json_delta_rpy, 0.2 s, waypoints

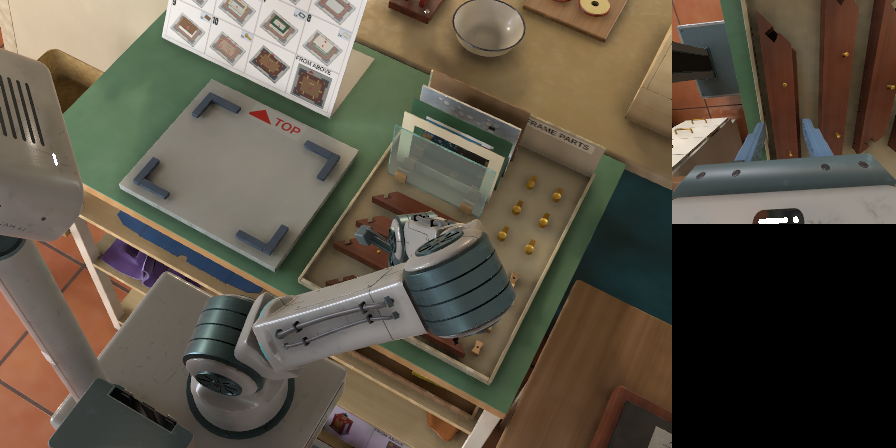R 341 -140 51, 0 0 -100, 100 -1 0, 50. Base. Camera -280 -302 1319, 47 23 -85, 49 -87 4

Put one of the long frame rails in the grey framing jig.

{"arm": {"position": {"x": 0.5, "y": 1.5, "z": -14.7}}}
